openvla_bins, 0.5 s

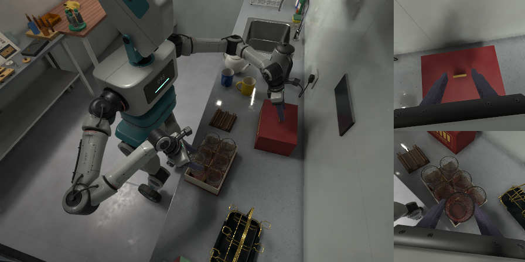R 1 123 921, 49 36 79, 32 77 -55, 76. L 430 -91 1070, 41 62 66, -28 78 -56, 65. Base. Camera 1000, -1 -58 -81

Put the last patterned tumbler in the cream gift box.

129 140 145 130 128 128 134 128 129 130 128 128 128 130 128 128 128
